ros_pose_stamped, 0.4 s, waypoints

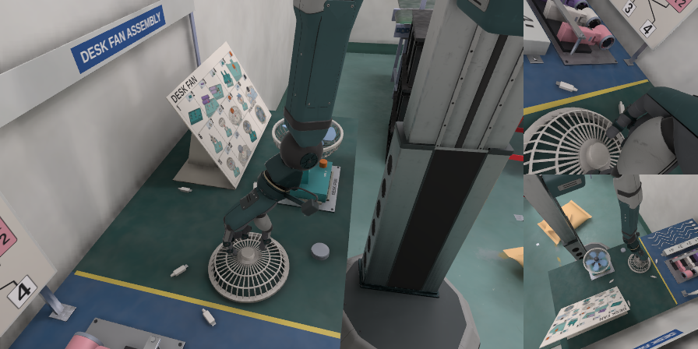R 312 -472 66, 6 3 -100, 36 -93 0, 29, tips 15 17 124, 15 77 126, 6 43 74. Base. Camera 728 -350 608, -76 -16 -63, -17 98 -4
pose: {position: {x: 0.3117, y: -0.4722, z: 0.0659}, orientation: {x: -0.982, y: -0.184, z: -0.031, w: 0.007}}
gripper: {position: 0.0286}
thumb: {thumb_x: 0.0149, thumb_y: 0.0166, thumb_z: 0.1241}
index: {index_x: 0.0153, index_y: 0.0773, index_z: 0.1256}
middle: {middle_x: 0.0063, middle_y: 0.0432, middle_z: 0.0744}
base: {forward: 0.0000, left: 0.0000, turn_left: 0.000}

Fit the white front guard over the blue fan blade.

pose: {position: {x: 0.3117, y: -0.4723, z: 0.0558}, orientation: {x: -0.982, y: -0.184, z: -0.032, w: 0.004}}
gripper: {position: 0.0285}
thumb: {thumb_x: 0.0150, thumb_y: 0.0168, thumb_z: 0.1241}
index: {index_x: 0.0153, index_y: 0.0774, index_z: 0.1256}
middle: {middle_x: 0.0063, middle_y: 0.0432, middle_z: 0.0745}
base: {forward: 0.0000, left: 0.0000, turn_left: 0.001}
